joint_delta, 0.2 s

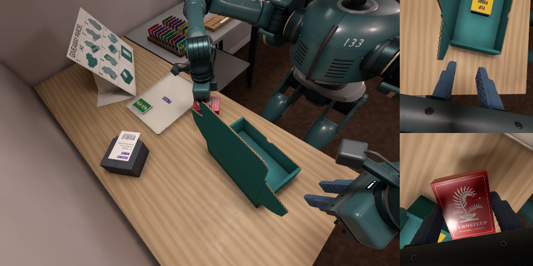R joints 117 38 -108 94 -69 89 -80, 479 -183 126, 1 -1 -100, -74 -67 0, 65. L joints 106 33 -73 52 111 -110 -66, 553 220 254, -5 -41 -91, -99 12 1, 30. Torso joints 246. Base. Camera 746 175 617, -29 -48 -83, -74 66 -12

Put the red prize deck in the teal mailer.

R488419537494513499435490 L500500500501500500500500 B500500500
